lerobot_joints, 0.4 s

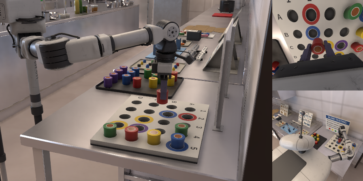R joints 46 95 -82 89 -84 98 -148, 795 -9 108, 0 1 -100, 21 -98 -1, 42. Torso joints 639. Base. Camera 1018 -999 487, -29 89 -34, 95 32 2
{"j1.pos": 45.8, "j2.pos": 95.2, "j3.pos": -81.9, "j4.pos": 89.0, "j5.pos": -84.5, "j6.pos": 98.1, "j7.pos": -147.8, "grip.pos": 38, "t1.pos": 639.0, "forward.pos": 0.0, "left.pos": 0.0, "turn_left.pos": 0.0}

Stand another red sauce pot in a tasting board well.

{"j1.pos": 51.7, "j2.pos": 95.1, "j3.pos": -82.6, "j4.pos": 82.7, "j5.pos": -85.8, "j6.pos": 97.9, "j7.pos": -154.2, "grip.pos": 29, "t1.pos": 639.0, "forward.pos": -0.2, "left.pos": 0.1, "turn_left.pos": 0.0}
